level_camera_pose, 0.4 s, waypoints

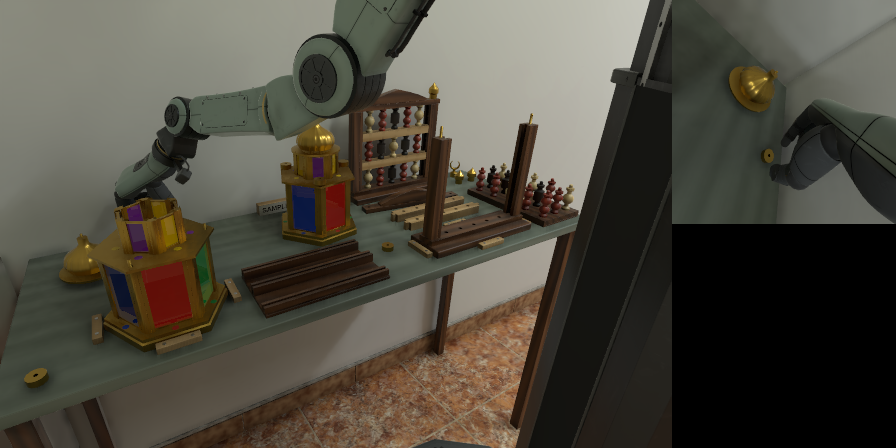R -397 372 792, -4 95 31, -99 0 -14, 20, tips 19 29 149, 20 84 150, 8 52 90, -13 49 80. Base. Camera 423, 0 43 90, 100 1 0
R401593448496595531401500486020t500500500i500500500m500500500r500500500 B500500500

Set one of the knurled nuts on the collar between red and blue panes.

R400601448496595530401500487020
